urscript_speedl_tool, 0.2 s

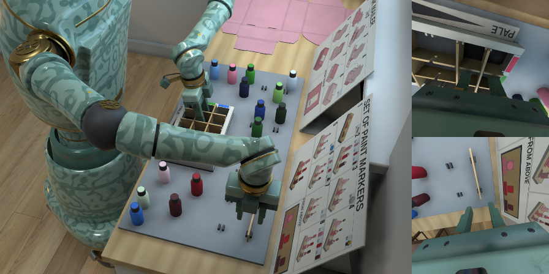R 92 864 554, 0 100 1, 97 0 -25, 36. L -17 947 966, 19 98 -6, 28 1 96, 36. Base. Camera 983, -1 74 68, 100 1 0

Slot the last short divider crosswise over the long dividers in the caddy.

speedl(in_tool([0.020, 0.000, -0.001, 0.00, 0.00, 0.00]), a=5) # right
rq_move(172) # right
speedl(in_tool([-0.020, 0.003, -0.084, 0.00, 0.00, 0.00]), a=5) # left
rq_move(171) # left
set_base([0.000, 0.000, 0.00])
